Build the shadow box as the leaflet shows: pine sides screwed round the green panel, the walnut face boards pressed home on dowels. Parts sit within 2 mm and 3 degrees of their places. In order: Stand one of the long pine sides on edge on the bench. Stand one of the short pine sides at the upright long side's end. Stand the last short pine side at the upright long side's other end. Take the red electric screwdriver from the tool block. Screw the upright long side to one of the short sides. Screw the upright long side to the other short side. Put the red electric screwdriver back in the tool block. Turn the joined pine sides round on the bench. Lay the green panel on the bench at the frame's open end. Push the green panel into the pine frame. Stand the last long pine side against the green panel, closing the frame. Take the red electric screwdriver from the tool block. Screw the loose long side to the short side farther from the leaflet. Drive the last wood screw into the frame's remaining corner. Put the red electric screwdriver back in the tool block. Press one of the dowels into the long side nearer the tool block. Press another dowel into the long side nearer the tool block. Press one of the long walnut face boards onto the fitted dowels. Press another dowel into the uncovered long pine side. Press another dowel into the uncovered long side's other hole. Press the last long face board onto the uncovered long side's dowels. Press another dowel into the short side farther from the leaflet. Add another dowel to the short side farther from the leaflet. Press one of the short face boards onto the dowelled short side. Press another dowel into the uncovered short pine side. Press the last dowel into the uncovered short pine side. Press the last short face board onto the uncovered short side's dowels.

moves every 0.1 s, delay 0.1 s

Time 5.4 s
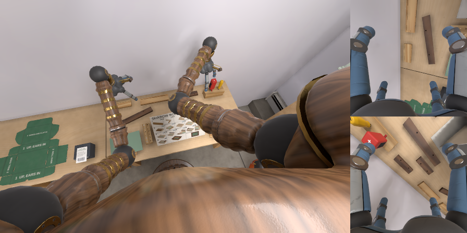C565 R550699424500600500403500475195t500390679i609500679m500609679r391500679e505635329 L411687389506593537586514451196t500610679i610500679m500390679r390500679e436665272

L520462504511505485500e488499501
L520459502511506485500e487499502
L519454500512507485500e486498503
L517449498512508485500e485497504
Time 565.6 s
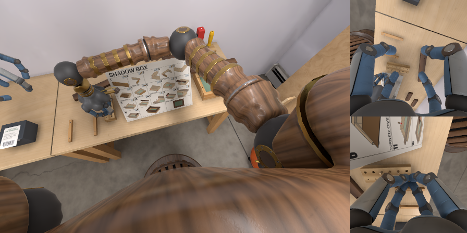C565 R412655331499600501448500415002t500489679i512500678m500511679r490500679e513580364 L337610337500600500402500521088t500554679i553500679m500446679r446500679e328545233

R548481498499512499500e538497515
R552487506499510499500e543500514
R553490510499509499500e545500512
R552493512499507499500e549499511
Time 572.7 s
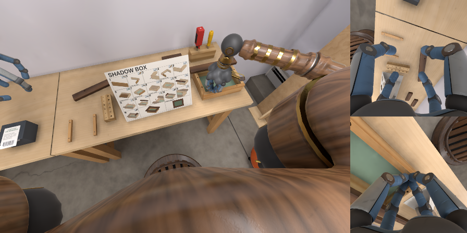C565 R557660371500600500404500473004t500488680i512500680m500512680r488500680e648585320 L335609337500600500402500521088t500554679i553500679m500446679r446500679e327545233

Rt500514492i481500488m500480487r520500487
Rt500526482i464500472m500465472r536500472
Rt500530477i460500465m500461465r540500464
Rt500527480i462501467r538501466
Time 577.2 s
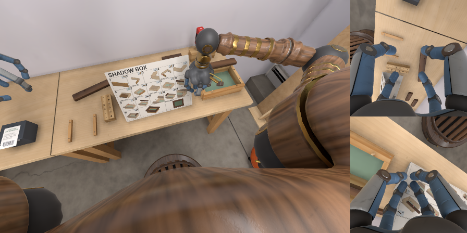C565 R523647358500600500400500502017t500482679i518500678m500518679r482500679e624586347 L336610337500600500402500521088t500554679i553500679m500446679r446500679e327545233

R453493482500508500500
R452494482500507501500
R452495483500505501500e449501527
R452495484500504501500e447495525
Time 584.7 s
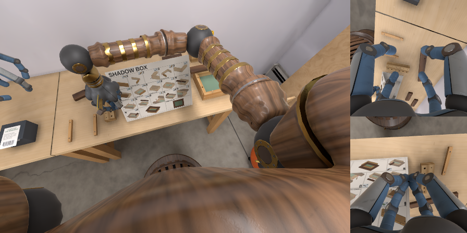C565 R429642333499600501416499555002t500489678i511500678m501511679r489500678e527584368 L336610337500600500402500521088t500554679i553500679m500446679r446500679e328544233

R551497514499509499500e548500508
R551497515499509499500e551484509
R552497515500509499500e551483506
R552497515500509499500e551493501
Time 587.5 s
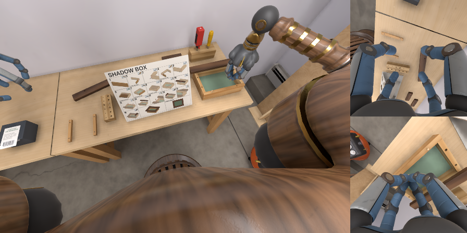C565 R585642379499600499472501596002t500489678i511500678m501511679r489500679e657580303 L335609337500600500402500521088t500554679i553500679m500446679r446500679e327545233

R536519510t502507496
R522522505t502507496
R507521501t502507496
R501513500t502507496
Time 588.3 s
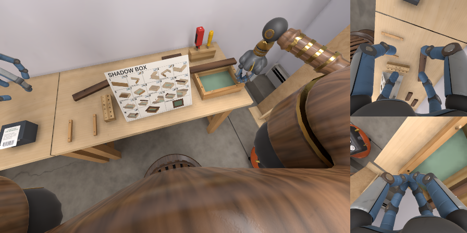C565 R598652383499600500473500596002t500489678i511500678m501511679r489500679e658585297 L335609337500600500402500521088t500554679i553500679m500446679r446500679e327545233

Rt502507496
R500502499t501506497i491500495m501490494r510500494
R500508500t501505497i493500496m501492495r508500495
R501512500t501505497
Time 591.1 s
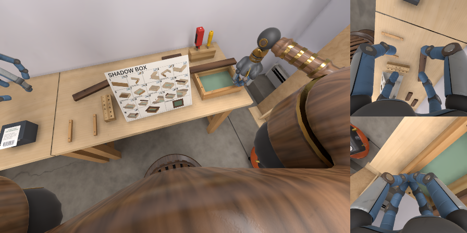C565 R598662383499600500473500596004t500488679i512500679m501512679r488500678e657590297 L335610337500600500402500521088t500554679i553500679m500446679r446500679e327545233

Rm500501500r499500500
hold
hold
R500499499
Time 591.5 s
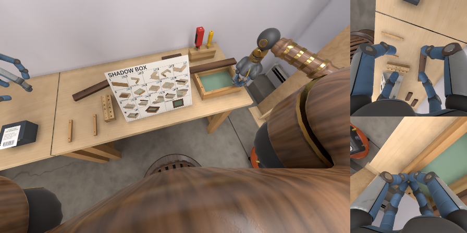C565 R598662383499600500473500596007t500486679i514500679m501514679r487500679e657590296 L335610337500600500402500521088t500554679i553500679m500446679r446500679e327545233

R500498499
R500496499r500500499
R500496499
R500497499
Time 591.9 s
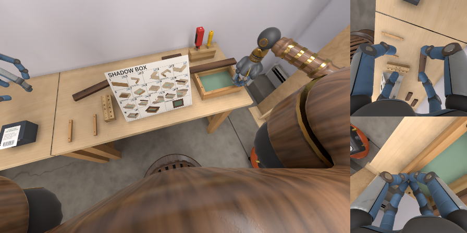C565 R598661383499600500473500596007t500487679i514500679m501514679r487500678e657590296 L335610337500600500402500521088t500554679i553500679m500446679r446500679e327545233

R500498499r500500501
Rt500499500m499500500
Rr500500501
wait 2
Rt500504500i496500500m500495500r505500500
Rt500505500
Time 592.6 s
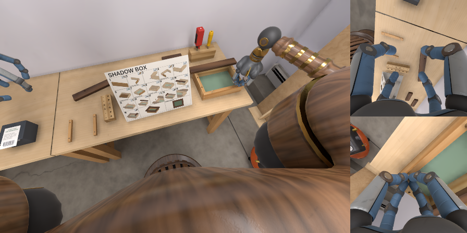C565 R598661383499600500473500596008t500486679i514500679m500514679r486500679e657589297 L335610337500600500402500521088t500554679i553500679m500446679r446500679e327545233

Rt500505500i495500500m500494499r506500499
Rt500506500i494500500m500498499r501500499
Rt500505498i494500497m500492496r508500496
Rt500517488i476500483m500473482r527500482
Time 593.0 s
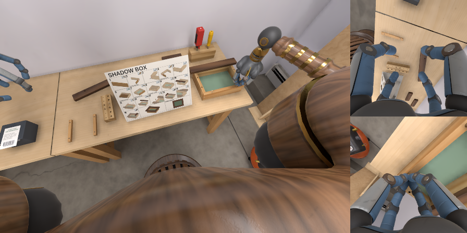C565 R598660383499600500473500596002t500490681i510500680m500512680r488500680e658589297 L335610337500600500402500521088t500554679i553500679m500446679r446500679e327545233

Rt500529477i461500466m500457465r543500465
Rt500530476i459500464m499456461r544500461
Rt500526480i464500469m500461466r539500467
R500503499t500523484i469499475m501465472r535500473
R500505499t500520487i473499480m501469477r530500478
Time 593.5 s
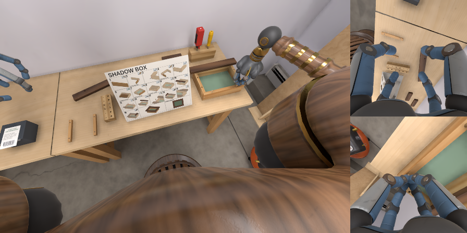C565 R598660383500600500473500596000t500492678i507500677m499509679r492500678e658589297 L335610338500600500402500521088t500554679i553500679m500446679r446500679e327545233

R500507499t500516489i478500484m500473482r526500482
R500509499t500513492i482499489m501479487r519500488
R500512499t500509495i489500493m500485491r514500492
R500514499t500505497i495500497m501490494r508500495
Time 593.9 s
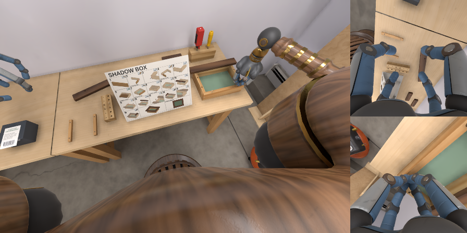C565 R598661383500600500473499596000t500491678i507500677m499509679r492500678e658590297 L335610338500600500402500521088t500554679i553500679m500446679r446500679e327545234

R500515499i496500498m501491495r507500496
R500516499t500505497
R500517499
R500518499
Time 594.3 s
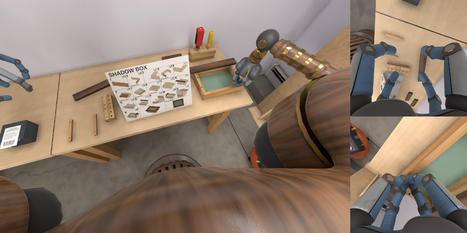C565 R598663384500600501473499596000t500491678i507500676m499509679r492500678e657591297 L336610338500600500402500521088t500554679i553500679m500446679r446500679e327545234

R500519499
R500519499
hold
R501518499
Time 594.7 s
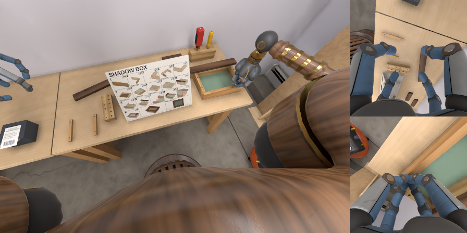C565 R598665384500600501473499596000t500490679i508502677m500509679r490499679e657592298 L336610338500600500402500521088t500554679i553500679m500446679r446500679e327545235

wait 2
R500511498t500504498i496499498m500495498r505500498
R500507498t500501500i499500500m500499500r501500500
R500504498t500499500i501500500m500501500r499500500
R500500498t500499500i502500500r499500500
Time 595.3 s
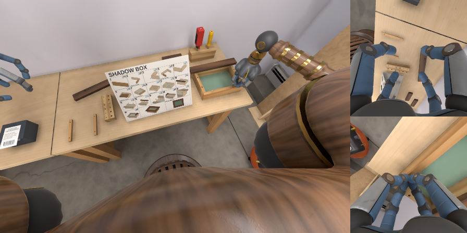C565 R598665383500600500473500596001t500489679i509503678m500510679r490499679e657592297 L335610338500600500402500521088t500554679i553500679m500446679r446500679e327545234

R500495498t500498499i502499499m500502499r498500499e500495503
R500489498t500497500i503499500m500502500r498500500e501490504
R500482499500500500500t500494500i506499501m500507500r494500500
R500478499i506499501
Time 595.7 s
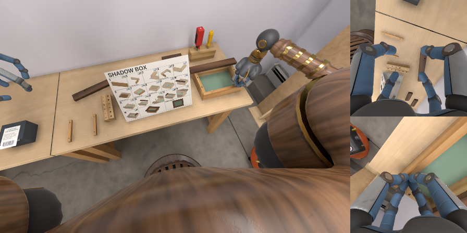C565 R598661383500600500473500596007t500486679i513502678m500512679r487499679e658589297 L335609337500600500402500521088t500554679i553500679m500446679r446500679e327545233

R501480499
R501485499i502499500
R500492499i501499500r499501500
hold
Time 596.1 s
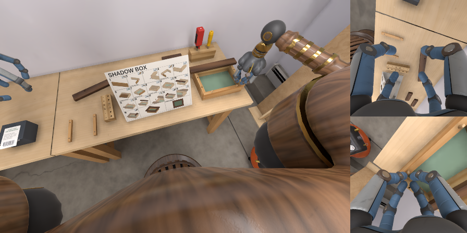C565 R598654383500600500473500596017t500482679i517501678m500518679r482499679e658586297 L335609337500600500402500521088t500554679i553500679m500446679r446500679e327545233

hold
hold
L505507508t500503500i504500500m500497500r496500500
L511515519
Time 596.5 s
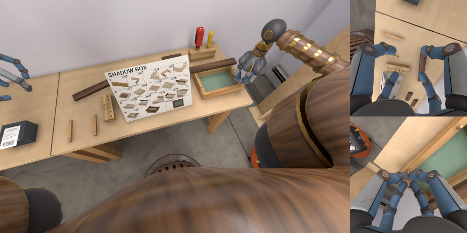C565 R598654383500600500473500596017t500482679i518500678m500518679r482500679e658586298 L336611339500600500402500521090t500555679i554500679m500446679r446500679e327546235

L516523529i503500500m500497500r497500500
L519527535e502514539
L520528537e504513541
L520528536e506514541
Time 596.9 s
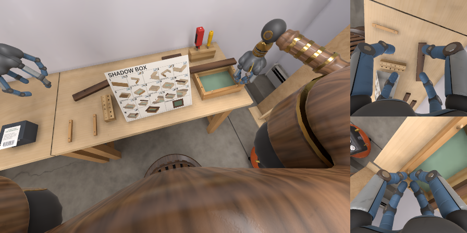C565 R598654383500600500473500596017t500482679i518500678m500518679r482500679e658586297 L344622354500600500402500521094t500557679i557500679m500443679r443500679e328552250

L520528536e508517542
L520528536e510516542
L520528536
L520528536
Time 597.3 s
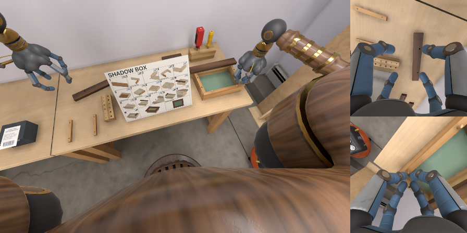C565 R598654382500600500473500596017t500482679i518500678m500518679r482500679e658586297 L353635370500600499402500521095t500557679i557500679m500443679r443500679e332558268

L520530535
R500499499 L518533533
L514538526e516522532
L510541519e514521525
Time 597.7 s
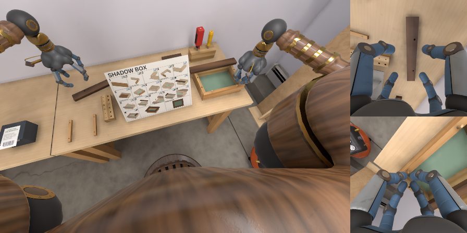C565 R598654382500600500473500596017t500482679i518500678m500518679r482500679e658586297 L361650385500600499402500521095t500557679i557500679m500443679r443500679e339567283

L505538510e510520516
L501531503
L500517499
hold
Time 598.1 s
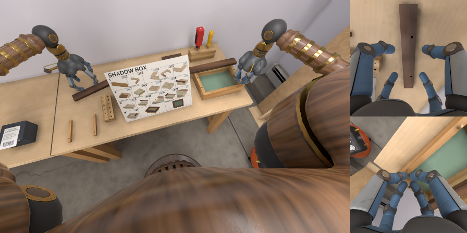C565 R598654382500600500473500596017t500482679i518500678m500518679r482500679e658586296 L363664388500600500402500521095t500557679i557500679m500443679r443500679e342574287

hold
hold
hold
hold
L498499499
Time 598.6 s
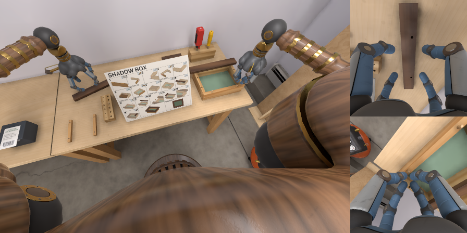C565 R598654382500600500473500596017t500482679i518500678m500518679r482500679e658586297 L362664388500600500402500521095t500557679i557500679m500443679r443500679e341574286

hold
hold
hold
L500508499
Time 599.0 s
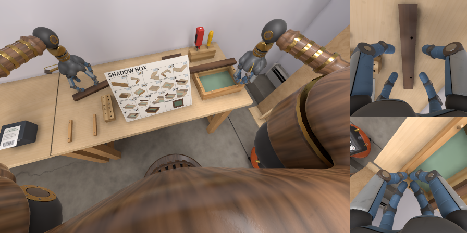C565 R598654382500600500473500596017t500482679i518500678m500518679r482500679e658586297 L362663388500600500402500521095t500557679i557500679m500443679r443500679e341574286

L500518499
L500524499
L500525499
L500523499e505511505
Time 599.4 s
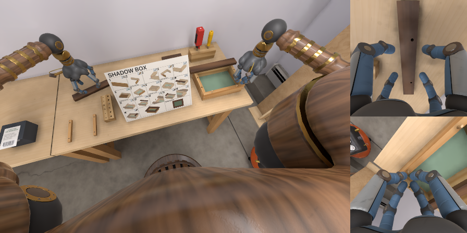C565 R598654382500600500473500596017t500482679i518500678m500518679r482500679e658586297 L362672388500600500402500521095t500557679i557500679m500443679r443500679e342579287

L500520498
L500516499
L500512499
hold
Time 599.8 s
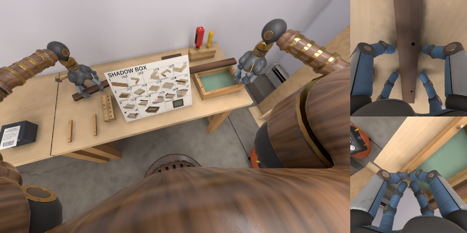C565 R598654382500600500473500596017t500482679i518500678m500518679r482500679e658586297 L362681388500600500402500521095t500557679i557500679m500443679r443500679e344584288

L500501499
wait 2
Lt500496500i498500500m500503500r503500500
Lt500494500i495500500m500505500r505500500
Lt500494500m500505500r505500500
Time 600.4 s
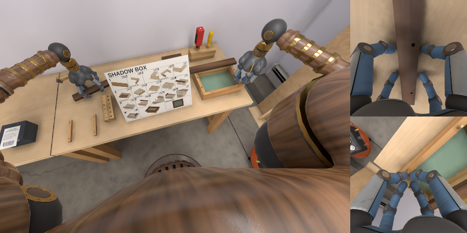C565 R598654382500600500473500596017t500482679i518500678m500518679r482500679e658586297 L362681388500600500402500521091t500554679i556500679m500444679r444500679e344584288

Lt500494500i495500500m500505500r505500500
Lt500494500i495500500m500505500r505500500
Lt500494500i495500500m500505500r505500500
Lt500494500i496500500m500505500r505500500
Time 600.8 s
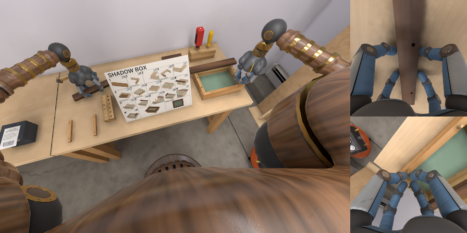C565 R598654382500600500473500596017t500482679i518500678m500518679r482500679e658586297 L362681388500600500402500521078t500547679i551500679m500450679r450500679e344584288

Lt500497499i496500500m500505500r505500500
Lt500500499i501500500m500501500r505500500
Li501500500r505500500
Lt500495499i495500499m500505499r504500499
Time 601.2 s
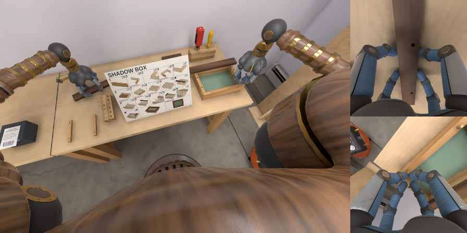C565 R598654382500600500473500596017t500482679i518500678m500518679r482500679e658586297 L362681388500600500402500521072t500545679i548500679m500453679r455500679e344584288

Lt500489497i486500496m499513496r511500496
Lt500485495i480501493m499520493r518499493
Li481502493m499520493r518499493
Li482504494m497518494r515497494
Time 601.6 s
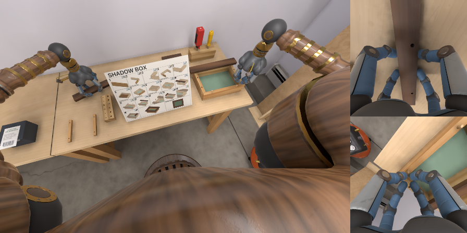C565 R598654382500600500473500596017t500482679i518500678m500518679r482500679e658586297 L362681388500600500402500521064t500540678i545497678m503457678r460503678e344584288

Li482505494m495516494r514495494
Li483506494
Lr514494494
hold
Rt500498500i503500500m500503500r497500500 L500496499i483508494m494516494r514493495
Rt500492500i509500500m500508500r491500500 L500485498
Rt500487500i514500501m500513500r486500501 L501472498
Rt500484500i517500501m500517500r483500501 L504460496500500498500i483509494m493516494r514492494e494479496
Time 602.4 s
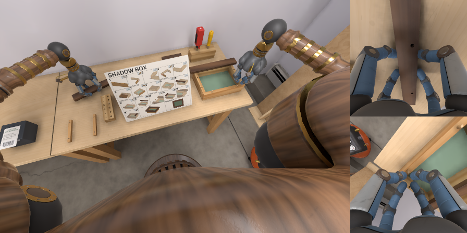C565 R598654382500600500473500596023t500479679i521500678m500521679r479500678e658586296 L362679388500600500402500521063t500540678i544497678m503458678r460503677e343583287

Rt500483500i518500500m500518500r482500500 L509453493501500497500e492477493
Rt500483500i518500500m500519500r482500500 L516452488502501495500i483510494r514491494e490481487
Rt500483500i518500500m500519500r482500500 L522456485503501493500e490487484
Rt500485500i517500500m500517500r483500500 L523458484503501492500e490489482
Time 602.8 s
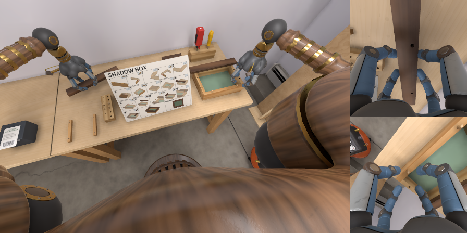C565 R598654382500600500473500596071t500454679i545500679m500545679r455500679e658586297 L368658384505600503403504522063t500540678i544497678m503458678r460503677e338572280

Rt500490500r489500500 L525458483503502491500t500488495i483511494m491516494r514490495e491490483
L526459482503502491500e492493483
R500496499 L526459482503501491500e493494484
R499486499 L526459483503501491500e494496485
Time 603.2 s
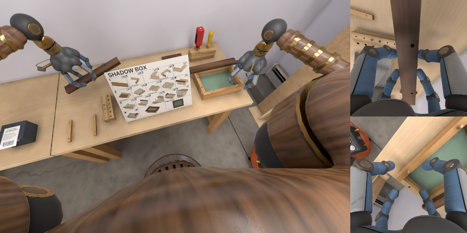C565 R598654382500600500473500596096t500442679i558500679m500558679r442500679e658586297 L378642378515599507404512525063t500540678i544498678m503458678r460502678e334568274

R497473498499501502500 L526459483503502491500i483512494m490516494r514489495e495496487
R490466496495503506500 L526459483503502491500e495496486
R483466494492505510500 L526460482503501491500e496498488
R479470492490506513500 L528461483504502490500i483513494m489516494r514488494e497499490
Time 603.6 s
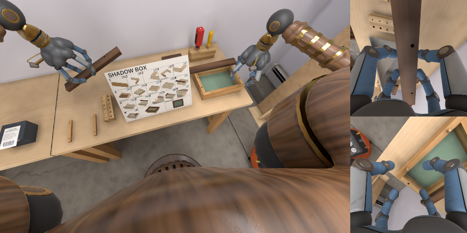C565 R596644382495600497475502597097t500441679i559500679m500558679r442500679e658582298 L390624371526596512406522527063t500540678i544498678m503458678r460502678e331566266

R478476492489506514500 L531463484504502489500e497503490
R477478492489507514500 L535465485504502489500e498505493
R477479491489507514500 L537469486505502488500e499511494
R478479491489507514500 L540472486505502487500e500514497
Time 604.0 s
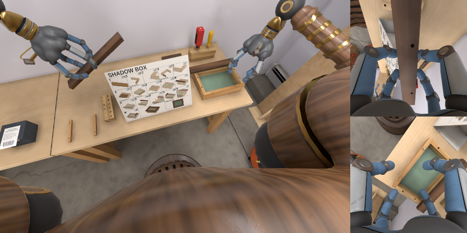C565 R585632378475595483484513598097t500441679i559500679m500558679r442500679e657582302 L404608364540590517411533531063t500540678i545498678m503458678r460502678e330565261

R478479491489507514500 L542476487505502486500e501517499
R477479491489506515500 L544481488506503486500e502524500
R477478491489506515500 L546484490506503485500m487516494e504528503
R478480491489507514500 L548488491506503485500e506532506
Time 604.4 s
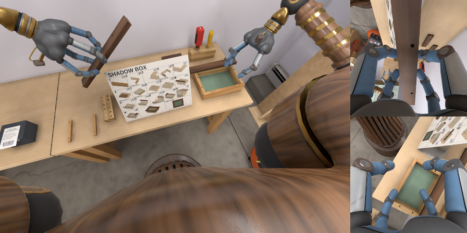C565 R573621374451582471490527596097t500441679i559500679m500558679r442500679e655587304 L426596359558578523421548538064t500540678i545498678m503458678r460502678e330574260

R478480491489507514500 L549491492506503485500e508535508
R477479491489507514500 L549494493506503485500e510538509
R477479491489507514500 L549496494507502485500e512540509
R477480490489507515500 L550497494507502484500e515542510
